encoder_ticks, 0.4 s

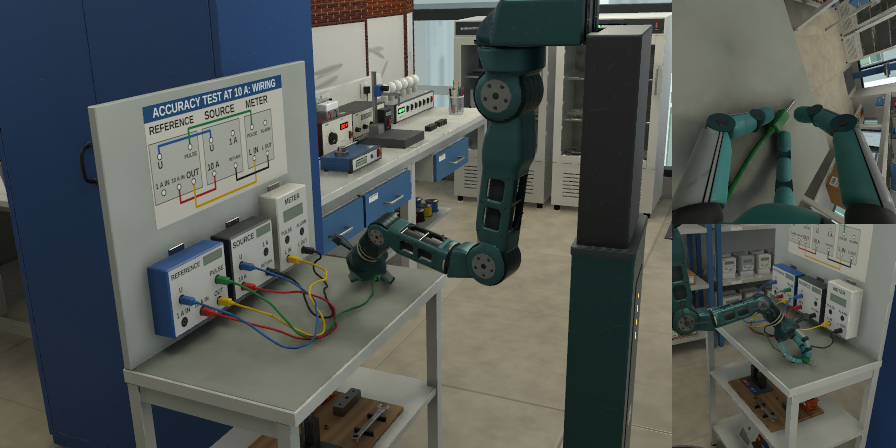R joints 12 -2 104 -12 -59 113, 453 -208 823, 15 -79 -60, -80 -46 40, 29, tips 0 -23 152, 20 11 152, -19 11 152. Torso joints 676. Base. Camera -275 1485 1535, 42 -86 -30, -90 -43 -5
2182,2030,3229,1916,1373,3334,29,0,-23,152,20,11,152,-19,11,152,676,0,0,2048

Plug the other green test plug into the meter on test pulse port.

2182,2029,3225,1917,1378,3334,23,0,-18,152,15,9,152,-15,9,152,676,0,0,2048
